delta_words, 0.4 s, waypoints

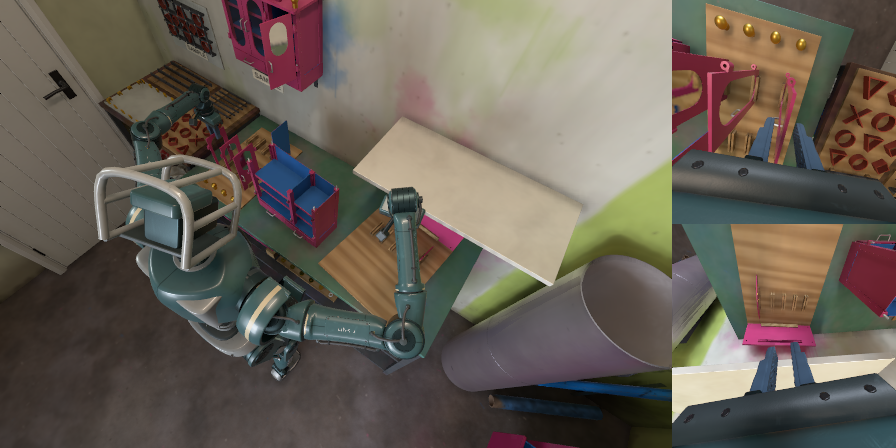R 217 775 481, 21 92 34, -89 4 45, 20. L -504 1006 1050, 0 100 0, -81 0 59, 28. Base. Camera 1234, 3 86 51, 100 -3 0

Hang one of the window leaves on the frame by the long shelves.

R right 0 L down 7 tipaway 0
